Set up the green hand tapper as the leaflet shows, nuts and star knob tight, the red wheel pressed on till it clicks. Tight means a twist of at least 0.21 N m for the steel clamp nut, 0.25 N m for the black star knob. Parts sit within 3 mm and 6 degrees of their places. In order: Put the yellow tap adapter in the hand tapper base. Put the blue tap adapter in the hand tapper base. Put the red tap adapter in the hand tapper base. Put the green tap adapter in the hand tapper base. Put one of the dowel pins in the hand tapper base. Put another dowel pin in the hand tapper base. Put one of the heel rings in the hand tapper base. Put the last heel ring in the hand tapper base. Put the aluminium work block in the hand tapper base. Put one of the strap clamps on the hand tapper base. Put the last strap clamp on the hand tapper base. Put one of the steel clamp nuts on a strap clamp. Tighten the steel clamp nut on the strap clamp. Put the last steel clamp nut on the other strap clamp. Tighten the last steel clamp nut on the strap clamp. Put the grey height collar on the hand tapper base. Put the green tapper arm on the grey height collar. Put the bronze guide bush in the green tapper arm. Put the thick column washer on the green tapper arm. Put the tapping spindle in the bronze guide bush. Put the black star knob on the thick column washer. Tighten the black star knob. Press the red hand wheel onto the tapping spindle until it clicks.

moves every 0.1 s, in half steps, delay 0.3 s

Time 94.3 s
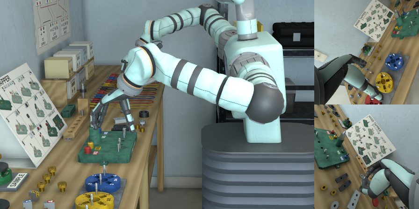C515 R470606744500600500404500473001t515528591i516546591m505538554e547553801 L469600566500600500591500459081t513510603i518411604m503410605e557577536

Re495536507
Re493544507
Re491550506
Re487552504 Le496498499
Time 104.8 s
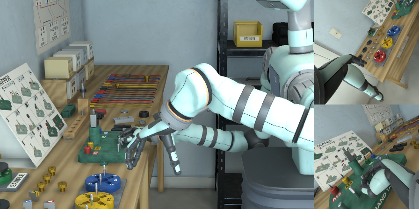C515 R462645675414526457457504590001t515529591i516546592m505538554e581650684 L495600498500600500592500460081t513510603i518411604m503410605e582578469

R498486502
hold
hold
hold
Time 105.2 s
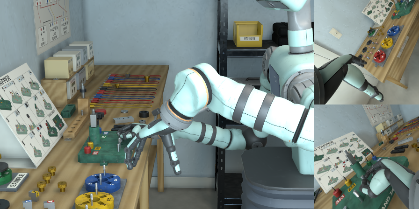C515 R461642675414526457457504590001t515529591i516546592m505538554e579650686 L495600498500600500592500460081t513510603i518411604m503410605e582578469

hold
hold
hold
R504502501498500500500
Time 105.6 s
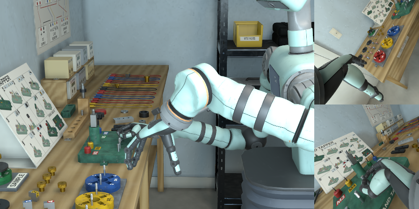C515 R461642675414526457457504590000t515529591i516546592m505538554e579650686 L495600498500600500592500460081t513510603i518411604m503410605e582578469

R506506503496500501500
R506508503496500501500
R506506503496500501500
R504504503
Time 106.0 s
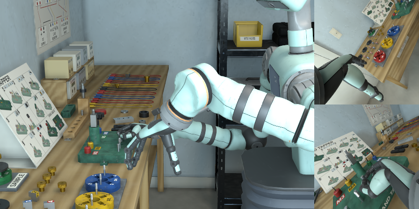C515 R462643675413525457457505590000t515529591i516546592m505538554e580650686 L495600498500600500592500460081t513510603i518411604m503410605e582578469

R504504501
R502506500
R502506502
R502502500
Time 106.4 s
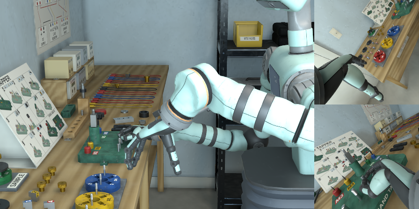C515 R462644675413524456456506590000t515529591i516546592m505538554e581650685 L495600498500600500592500460081t513510603i518411604m503410605e582577469

R500500498
R500500500
R500500502
hold
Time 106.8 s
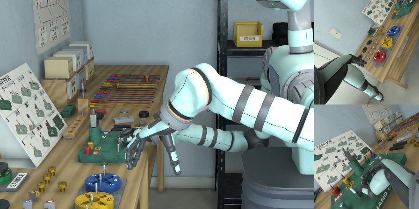C515 R462646675413524456457506590001t515529591i516546592m505538554e581650684 L495600498500600500592500460081t513510603i518411604m503410605e582577469

R503500505
R505500505
R507502503
R507504503
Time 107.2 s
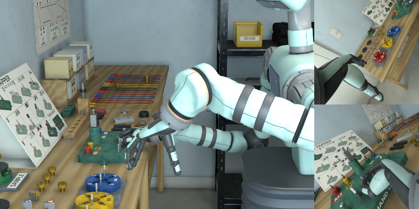C515 R462646675413524456456506590000t515529591i516546592m505538554e581650684 L495600498500600500592500460081t513510603i518411604m503410605e582577469

R506504503
R506504503
hold
hold
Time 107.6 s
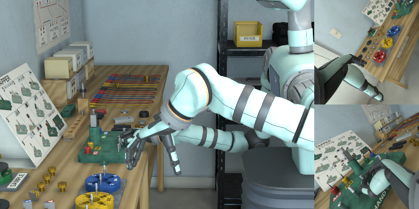C515 R462647675413524456456506590001t515529591i516546592m505538554e582650684 L495600498500600500592500460081t513510603i518411604m503410605e582577469

hold
hold
R502492502
R502484500
R500480500
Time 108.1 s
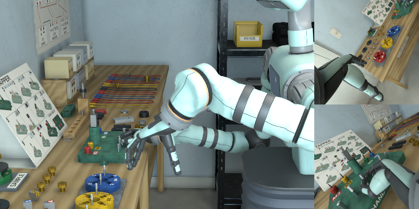C515 R463647675413524456456506590001t516529591i516546592m505538554e582651684 L495600498500600500592500460081t513510603i518411604m503410605e582577469

R496478497
hold
R500494500
hold
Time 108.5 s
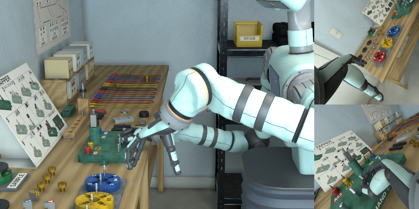C515 R462644675413524456457506590001t515529591i516546592m505538554e581650685 L495600498500600500591500460081t513510603i518411604m503410605e582577469

hold
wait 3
R503500505
R505502505
R505504505
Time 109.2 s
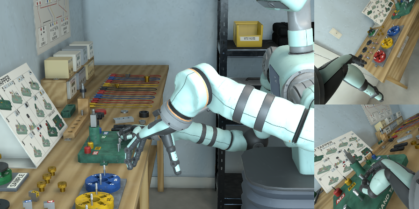C515 R462643675413524456457506590001t515529591i516546592m505538554e580650684 L495600498500600500592500460081t513510603i518411604m503410605e582577469

R504504503
R502504502
R502504500
R502502500
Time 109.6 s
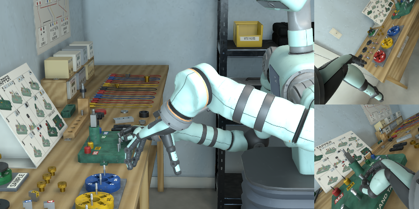C515 R462645675413524456456506590001t515529591i516546592m505538554e581650685 L495600498500600500592500460081t513510603i518411604m503410605e582577469

R500500500
R498498500
R500498500e495498503
R502500502e499498506
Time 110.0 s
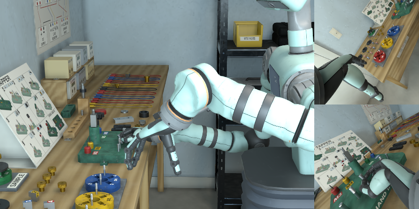C515 R462646675413524456457506590001t515529591i516546592m505538554e581651684 L495600498500600500592500460081t513510603i518411604m503410605e582577469

R503500505e499498504
R506500503e502500500
R506500503e502500498
R506502503e504500501
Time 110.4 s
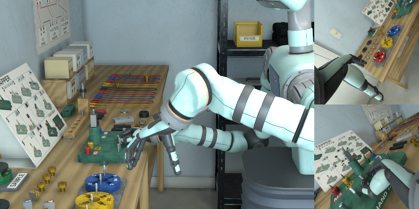C515 R462646675413524456457506590001t515529591i516546592m505538554e581650685 L495600498500600500592500460081t513510603i518411604m503410605e582577469

R506504503
hold
R504500503
hold
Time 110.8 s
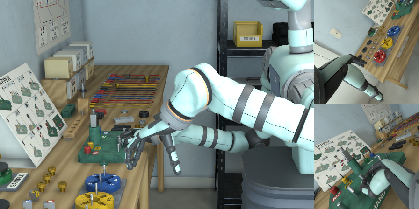C515 R463647675413524456456506590001t515529591i516546592m505538554e582650685 L495600498500600500592500460081t513510603i518411604m503410605e583577469

hold
hold
R504496503
R504490503
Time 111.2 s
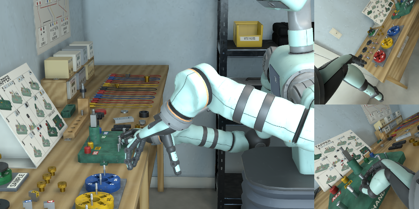C515 R463647675413524456456506590001t515529591i516546592m505538554e582650685 L495600498500600500592500460081t513510603i518411604m503410605e582577469

R502484500
R498482500
R496484499
R496488499
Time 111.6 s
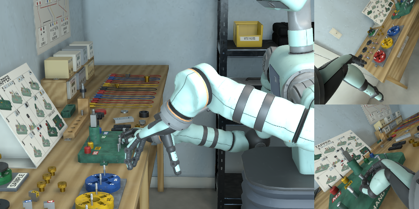C515 R463646675413524456457506590001t515529591i516546592m505538554e582650685 L495600498500600500591500460081t513510603i518411604m503410605e582577469

R498492500
hold
hold
hold
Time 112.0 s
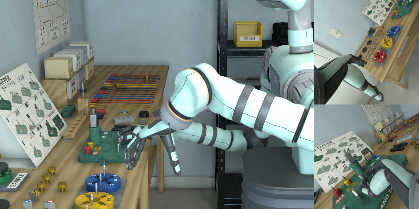C515 R462643675413524456457506590001t515529591i516546592m505538554e580650685 L495600498500600500592500460081t513510603i518411604m503410605e583577469

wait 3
R504502501498502502500
R506506501
R506506503500500502500
R504506503
R502506502
